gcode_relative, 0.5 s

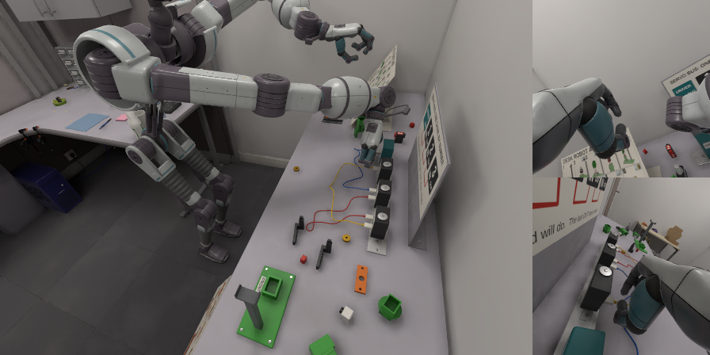R 840 78 815, 4 -15 -99, -21 -97 14, 3, tips 24 41 133, 26 75 135, 9 55 92. L 741 357 1119, 57 7 -82, -81 -11 -58, 8, tips 24 -38 133, 26 -78 135, 8 -54 93. Base. Camera 813 -751 1483, -34 66 -67, 92 37 -11

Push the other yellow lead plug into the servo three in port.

T1 G91 G1 X-57.8 Y-28.1 Z64.0 A1.7 B1.1 C5.6 S7.8
T1 M100 (thumb) 0.0 -3.1 0.0
T1 M100 (index) -0.1 3.5 -0.3
T2 G91 G1 X0.0 Y0.0 Z0.0 A0.0 B0.0 C0.0 S7.6
